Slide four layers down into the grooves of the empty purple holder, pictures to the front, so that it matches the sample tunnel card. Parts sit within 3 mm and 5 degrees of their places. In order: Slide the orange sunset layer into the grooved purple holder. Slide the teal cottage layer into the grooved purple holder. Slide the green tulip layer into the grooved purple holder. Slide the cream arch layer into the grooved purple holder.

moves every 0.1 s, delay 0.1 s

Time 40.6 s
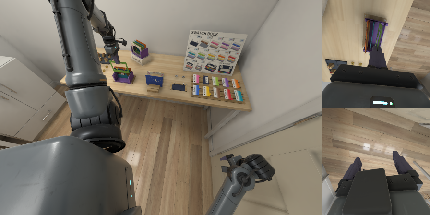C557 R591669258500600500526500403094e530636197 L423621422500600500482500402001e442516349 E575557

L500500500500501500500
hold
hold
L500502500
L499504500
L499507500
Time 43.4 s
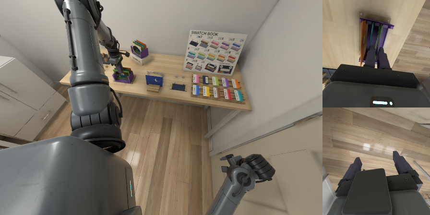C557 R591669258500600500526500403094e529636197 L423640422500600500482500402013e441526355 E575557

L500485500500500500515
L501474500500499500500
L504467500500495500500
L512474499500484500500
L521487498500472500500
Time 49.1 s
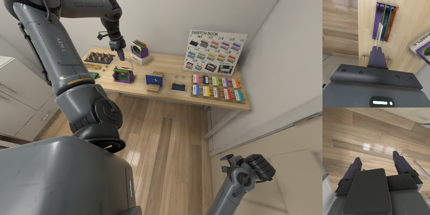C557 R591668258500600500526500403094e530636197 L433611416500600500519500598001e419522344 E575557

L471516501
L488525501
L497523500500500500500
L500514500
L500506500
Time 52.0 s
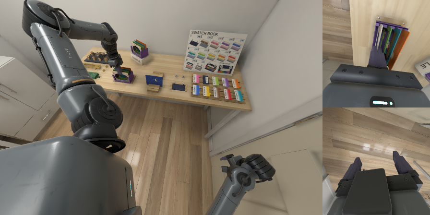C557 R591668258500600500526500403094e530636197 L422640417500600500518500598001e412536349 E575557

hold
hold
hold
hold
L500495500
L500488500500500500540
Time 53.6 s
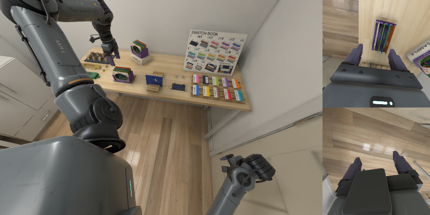C557 R591668258500600500526500403094e530636197 L422615417500600500518500598082e415524343 E575557

hold
hold
hold
hold
hold
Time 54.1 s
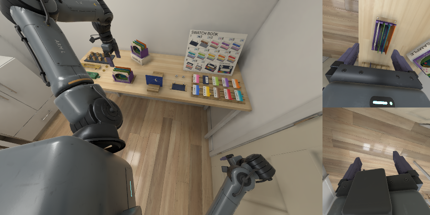C557 R591668258500600500526500403094e530636197 L422615417500600500518500598094e415524343 E575557

hold
hold
hold
hold
hold
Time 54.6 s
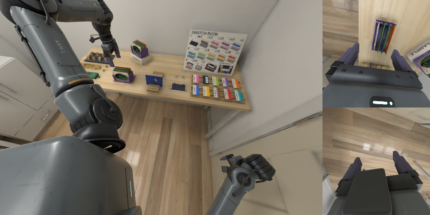C557 R591668258500600500526500403094e530636197 L422615417500600500518500598094e415524343 E575557

done
